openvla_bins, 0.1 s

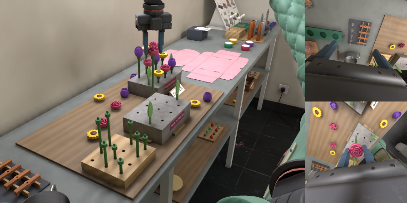R 2 -177 975, -1 88 47, 97 -11 22, 39. L -425 -9 618, 0 88 47, 58 -38 72, 110. Camera 565, 0 -88 -47

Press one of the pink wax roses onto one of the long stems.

130 128 129 128 128 128 77 128 128 128 128 128 128 255
